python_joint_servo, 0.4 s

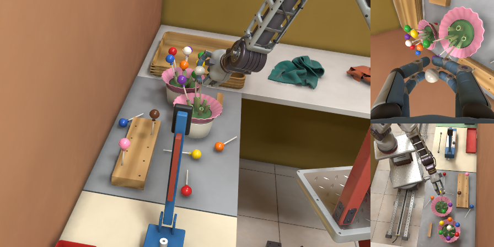R joints -39 36 123 -140 35 1, 736 329 263, 78 16 -60, -63 18 -76, 3, tips 18 -11 144, 18 7 142, -18 20 146, -18 -22 147. Torso joints 554. Base. Camera -430 751 896, 79 -26 -56, -23 -97 11
arm.servo_j([-0.688, 0.635, 2.146, -2.451, 0.619, 0.022])
arm.gripper.move(0.003)
arm.move_thumb(0.018, -0.011, 0.144)
arm.move_index(0.018, 0.007, 0.142)
arm.move_middle(-0.018, 0.020, 0.146)
arm.move_ring(-0.018, -0.022, 0.147)
torso.move(0.554)
base.move(0.000, 0.000, 0.000)

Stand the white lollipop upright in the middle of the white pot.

arm.servo_j([-0.615, 0.644, 2.072, -2.380, 0.534, 0.192])
arm.move_thumb(0.018, -0.011, 0.143)
arm.move_middle(-0.018, 0.007, 0.142)
arm.move_ring(-0.018, -0.009, 0.143)
